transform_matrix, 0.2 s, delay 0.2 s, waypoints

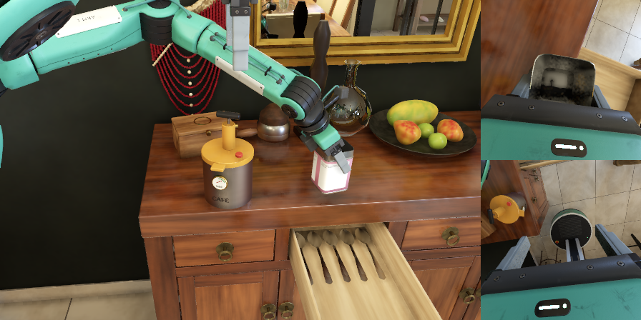R 578 36 1309, 0 0 -100, 0 -100 0, 110. L 841 258 966, 53 12 -84, 21 -98 -1, 74. Camera 523 -569 1489, 9 85 -52, 100 -10 0
right matrix: 1.000 -0.001 -0.002 0.578 -0.001 -1.000 -0.002 0.036 -0.002 0.002 -1.000 1.309; gripper: 0.110
left matrix: 0.822 0.210 0.529 0.841 0.173 -0.978 0.120 0.258 0.543 -0.007 -0.840 0.966; gripper: 0.074

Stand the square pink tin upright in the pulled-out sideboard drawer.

right matrix: 1.000 -0.001 -0.001 0.577 -0.001 -1.000 -0.001 0.036 -0.001 0.001 -1.000 1.309
left matrix: 0.823 0.210 0.528 0.842 0.174 -0.978 0.117 0.165 0.541 -0.004 -0.841 0.931; gripper: 0.068
